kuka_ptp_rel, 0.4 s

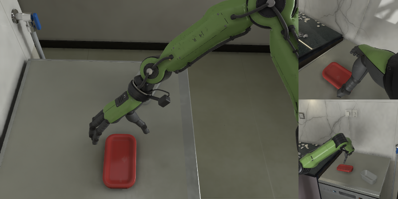R joints -33 132 104 16 136, 532 -298 134, -4 29 -96, 97 22 2, 96, tips 15 -25 115, 21 118 117, 4 119 118, -13 120 114. Torso joints 613. Camera 485 77 868, -4 -56 -83, -100 1 4

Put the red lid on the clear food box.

PTP_REL {A1 0.23, A2 0.04, A3 -0.03, A4 0.18, A5 0.12}
SET_torso({t1 -40.0})
